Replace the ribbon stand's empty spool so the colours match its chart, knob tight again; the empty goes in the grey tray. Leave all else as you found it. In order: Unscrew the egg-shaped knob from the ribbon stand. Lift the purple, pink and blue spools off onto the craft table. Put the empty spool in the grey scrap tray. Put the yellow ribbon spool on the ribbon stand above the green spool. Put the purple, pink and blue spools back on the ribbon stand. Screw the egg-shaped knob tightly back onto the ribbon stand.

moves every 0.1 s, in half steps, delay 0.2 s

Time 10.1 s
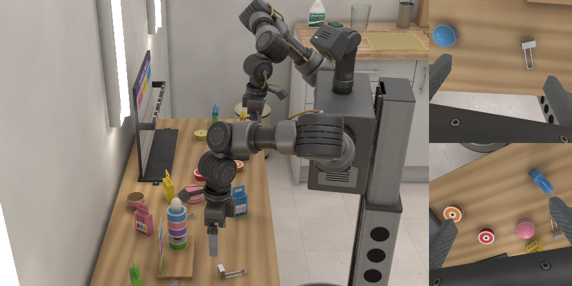C528 R530708652500600500482500402110e533630715 L499728536500600500517500598110e555641514

hold
R500496500 L500496500
R500490500e500490500 L500490500e500490500
R500478500e500478500 L500478500e500478500
R502466500e498466500 L502466500e500466500
R502456502e500458500 L502456502e500458500
R502448502e504450501 L502446502e502450502
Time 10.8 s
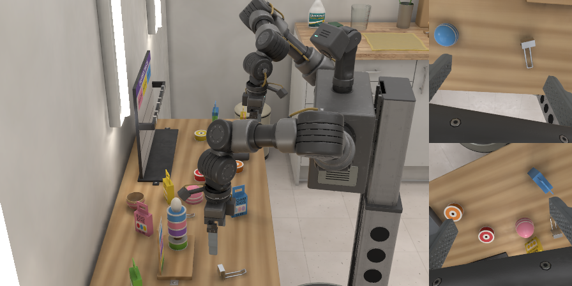C528 R530705652500600500482500402110e533628715 L499726536500600500517500598110e555639514

R500446500e506448501 L500444500e502450502
R500450500e502452500 L500450500e502452500
R500452500e500454500 L500452500e500452500
R500452500e500454500 L500452500e500452500
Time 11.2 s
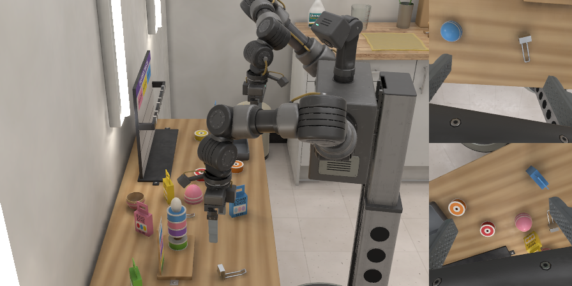C528 R530696652500600500482500402110e534618715 L500716536500600500517500598110e556629515

R500456500e500454500 L500456500e500456500
R500456500e500456500 L500456500e500456500
R500458500e498456500 L502458500e500456500
R500454500e500456500 L500454500e500454500
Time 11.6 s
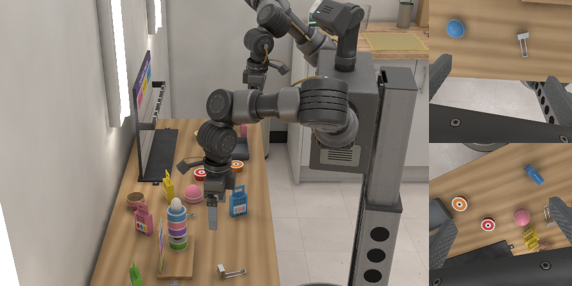C528 R530686652500600500482500402110e534609715 L499707536500600500517500598110e556620515

R500458502e498456500 L500456500e500456500
R500456502e500456500 L500456502e500456500
R500456500e500456500 L500456502e500456500
R502454500e500456500 L500456500e500456500
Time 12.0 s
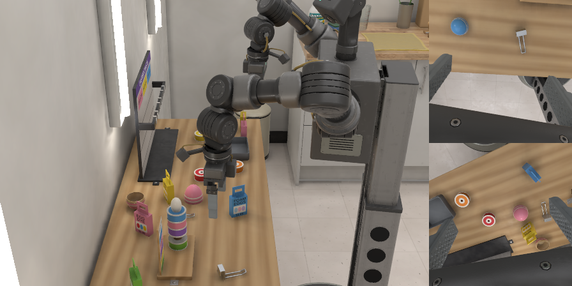C528 R530677652500600500482500402110e534600715 L499698536500600500517500598110e556611515

R502454500e500454500 L500452500e500454500
R500454500e500454500 L502452500e500454500
R500456500e500454500 L502454500e500456500
R500458500e498456500 L502458500e500458500
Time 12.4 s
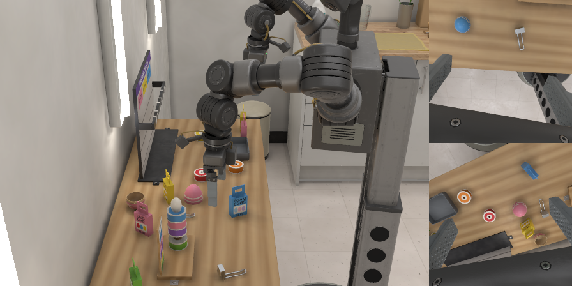C528 R530668652500600500482500402110e534591715 L499689536500600500517500598110e556602515

R500456502e498456500 L500458500e498456500
R500460502e496458499 L500462502e496458497
R500470500e494464499 L500470502e496464497
R502482500e496478499 L500480500e496478497
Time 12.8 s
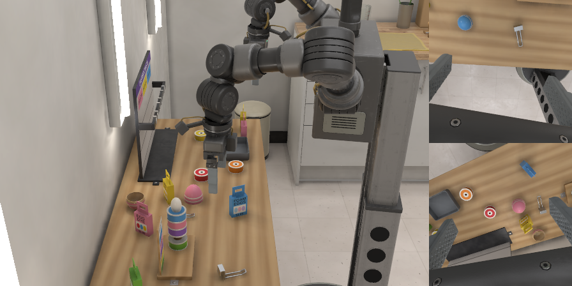C528 R530660652500600500482500402110e534582715 L500680536500600500517500598110e556593515

hold
L500498500
hold
hold
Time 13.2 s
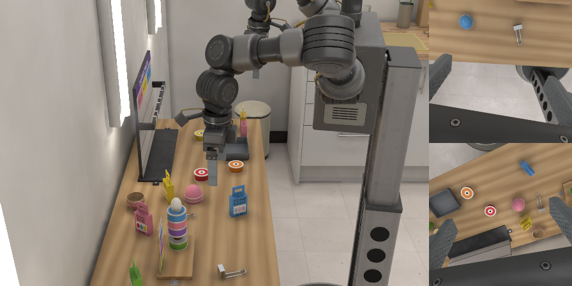C528 R530655652500600500482500402110e533577715 L499676536500600500517500598110e555588514

hold
B500500506
B500500519
B500500535
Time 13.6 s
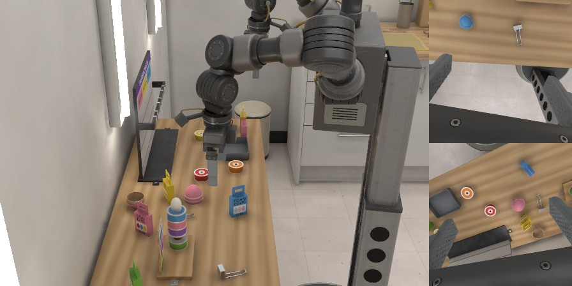C528 R530655652500600500482500402110e533578715 L500676536500600500517500598110e555589514

L503500495 B500500550
R501498494 B500500562
R503498495 L505500495 B500500568
B500500569
